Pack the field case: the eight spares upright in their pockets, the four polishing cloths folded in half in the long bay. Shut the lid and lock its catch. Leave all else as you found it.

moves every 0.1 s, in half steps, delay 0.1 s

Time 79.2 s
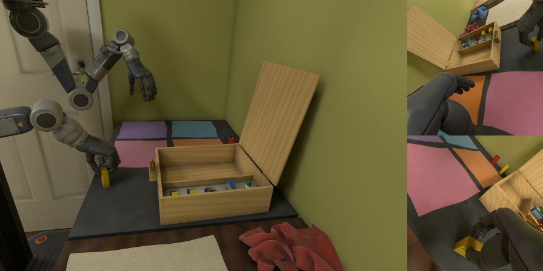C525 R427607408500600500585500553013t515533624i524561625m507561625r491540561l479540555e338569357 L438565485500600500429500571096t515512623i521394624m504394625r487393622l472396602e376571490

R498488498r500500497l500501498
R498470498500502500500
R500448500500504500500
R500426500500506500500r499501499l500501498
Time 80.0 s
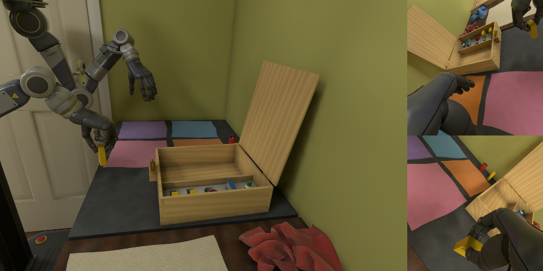C525 R427584407500600500588500548013t515533624i524561625m507561625r490541557l478542551e345573362 L438565485500600500429500571096t515512623i521394624m504394625r487393622l472396602e376571490

R538438485500508500500
R561466478500510502500
R578488472500512502500
R582496472500512500500
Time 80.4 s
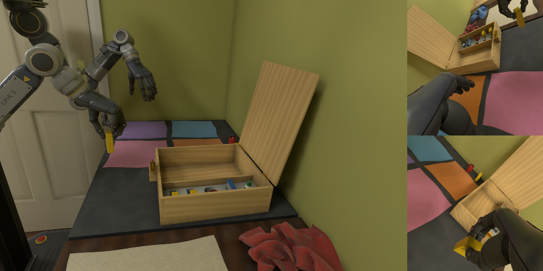C525 R437573404500600501591500541013t515533624i524561625m507561625r490542556l478542551e363577372 L438565485500600500429500571096t515512623i521394624m504394625r487393622l472396602e376571490

R581500470498510498500
R581500470500510498500
R581498470500512500500
R579498470500512500500
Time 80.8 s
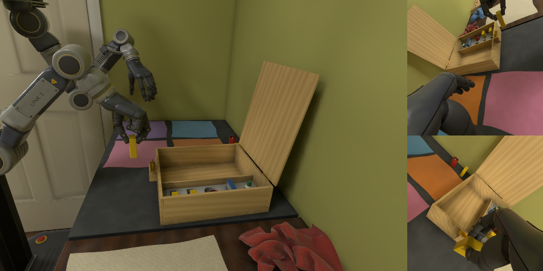C525 R456573397500600500594500534013t515533624i524561625m507561625r490542556l478542551e377577378 L438565485500600500429500571096t515512623i521394624m504394625r487393622l472396602e376571490

R579500470500512498500
R581500470500512498500
R578506472500510498500
R570522474500510498500
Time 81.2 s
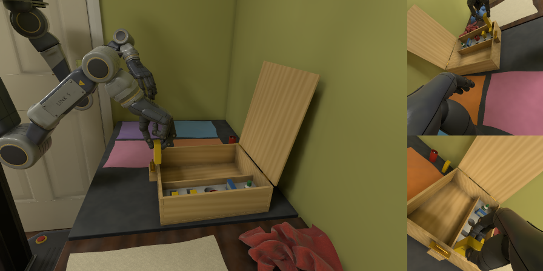C525 R474573391499600500597501525013t515533624i524561625m507561625r490542556l478542551e391573381 L438565485500600500429500571096t515512623i521394624m504394625r487393622l472396602e376571490

R551546481500508498500
R525568490
R503574497
R496560501
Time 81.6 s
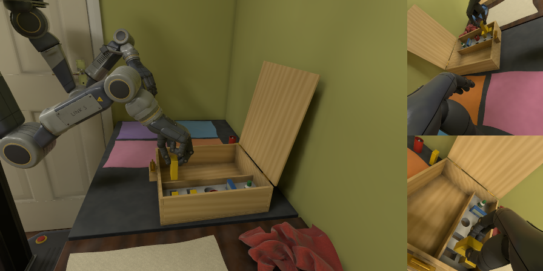C525 R484585387499600500598501521013t515533624i524561625m507561625r490542556l478542551e394572381 L438565485500600500429500571096t515512623i521394624m504394625r487393622l472396602e376571490

R496536501
R498514500
hold
hold
